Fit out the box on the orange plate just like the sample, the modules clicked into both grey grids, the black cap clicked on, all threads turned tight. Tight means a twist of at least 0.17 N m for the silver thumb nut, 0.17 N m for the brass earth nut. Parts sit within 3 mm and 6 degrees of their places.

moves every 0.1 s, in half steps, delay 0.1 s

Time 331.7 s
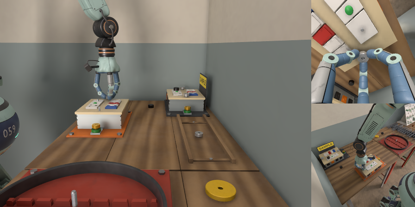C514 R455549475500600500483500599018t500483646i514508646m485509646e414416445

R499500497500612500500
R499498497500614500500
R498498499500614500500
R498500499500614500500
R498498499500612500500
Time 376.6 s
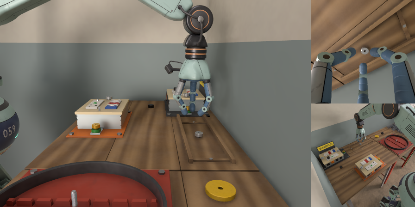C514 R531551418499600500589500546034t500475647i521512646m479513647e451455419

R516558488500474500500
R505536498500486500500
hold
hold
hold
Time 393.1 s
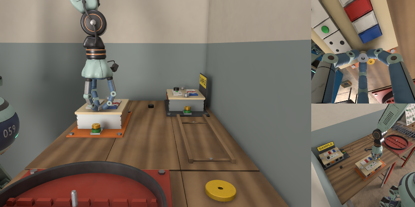C514 R455549435500600500534500406018t500483646i515508645m485508646e413411427

R498498499500612500500
R498500499500612500500
R497500501500612500500
R497498501499612502500t500520489m523485484
R500498500499604502500
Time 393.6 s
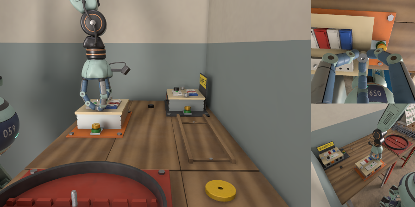C514 R455549435500600501436501424018t500483646i515508645m485507646e412411427

R500500500500566500500
R497500501500524500500
hold
hold
R500496500t500515492i482490489m518489489
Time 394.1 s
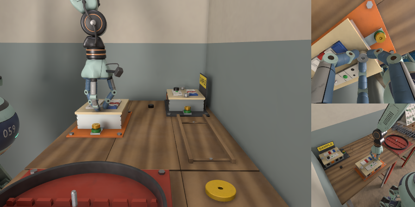C514 R455550435500600501411500455018t500483646i514508645m485507646e413411427

R500496500500496500500t500505498i493496497m507496497
R500494500500492500500t500499500i501500500m499500500
R500490500500486500500t500497500i502502500m497501500
R500492500500470500500t500496499i503502499m497502499
R500496500500450500500
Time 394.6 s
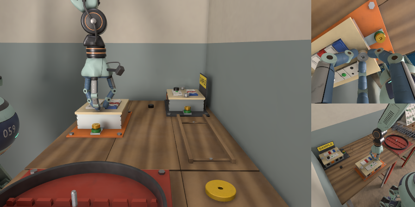C514 R454548435500600500417500444024t500479646i517510646m482508646e411410427

R500498500501424498500t500498500i503501500m498502500
R500498500501402498500t500499501i502501501m498502501
R500500500500390500500t500499501i502501501
R500500500500388500500m499502501
R500500500500386500500t500499500
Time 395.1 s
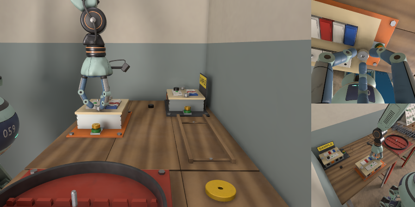C514 R455548435500600500492500400030t500476647i520511646m480511646e411410427

R500500500500388500500
R500500500500388500500i501501501
R500500500502388501500
R500500500502388501500
R500500500501386498500
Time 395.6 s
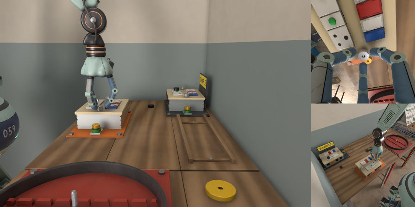C514 R454548435500600501582501442032t500476647i521512647m480512647e411410427

R500500500501386498500
R500500500500388500500
R500500500500388500500
R500500500500386500500
R500500500500388500500
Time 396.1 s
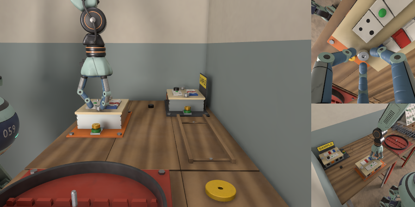C514 R454548435500600501590500543032t500476647i521512647m480512647e411410427

R500500500500388500500
R500500500500388500500
R500500500500388500500
R500500500500388500500
R500500500501388498500
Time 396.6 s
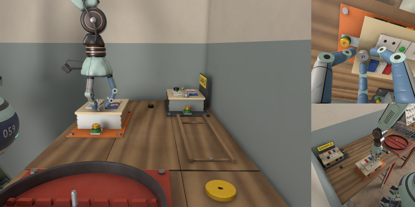C514 R454548435500600500508500600032t500476647i521512647m480512647e411410427

R500500500501388498500
R500500500500388500500
R500500500500388500500
R500502500500388500500
R500502500500386500500
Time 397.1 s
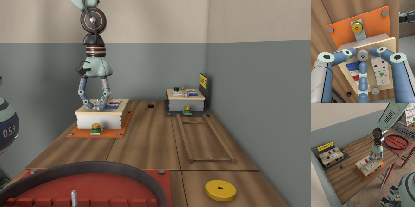C514 R454548435500600501418500557032t500476647i521512647m480512647e411410427

R500502500500394500500
R500502500501434498500
hold
hold
hold
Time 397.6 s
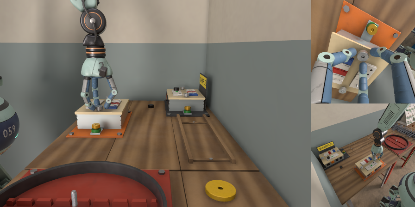C514 R454548435500600501400500509032t500476647i521512647m480512647e411410427

R500504500t500505500i495497500m504497500
R500508500500502500500
R500506500499508502500t500505500i495497500m505497500
R500502500499514502500t500505500i495497500m505498500
R500500500500530500500t500503499i495497498m504498498
R500500500500550500500t500510495i487492492m513492492
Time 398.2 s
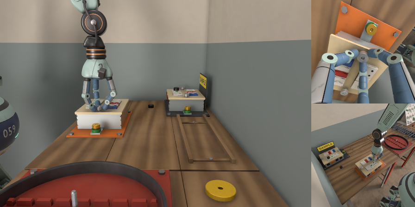C514 R455549435500600500402500518021t500481647i516509648m484510647e412411427

R500500500500576500500t500515492i480489487m518488488
R500500500500598500500i481490488
R500500500500610500500i480490488m518488489
R500498500500614500500t500516491i478489486m520487487
R500498500499614502500t500518490i476487484m523485485
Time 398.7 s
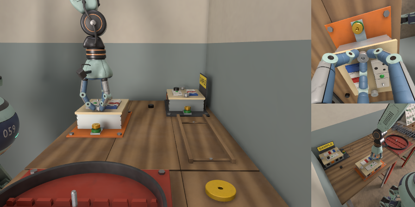C514 R455550435500600501446500584018t500482646i515508646m485509646e412411427

R500498500499614502500t500519490i475486483m524485484
R500498500500612500500t500519490m524485483
R498498499500612500500
R498498499500612500500
R500498500499612502500
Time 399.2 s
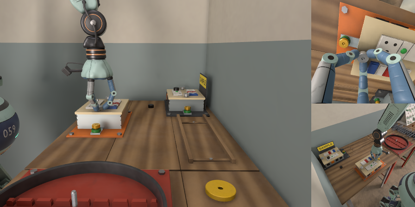C514 R455550435500600501547499589018t500483646i515508646m485509646e413411427

R498498499499612502500
R498498499500612500500
R498498499500612500500
R498498499500614500500i475487483m523484484
R498498499500612500500
